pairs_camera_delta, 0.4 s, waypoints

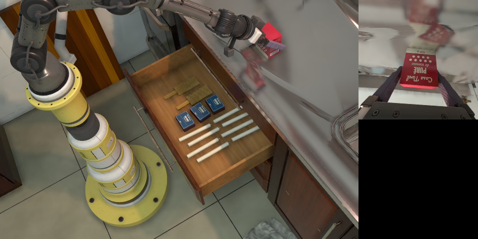R 293 -258 1160, 72 3 70, -47 -72 51, 80. Camera 1268, -15 -51 -85

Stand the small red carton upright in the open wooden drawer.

position x=+0 y=+0 z=+0 rotation rx=+0.0 ry=+0.1 rz=+0.0 grip=-10
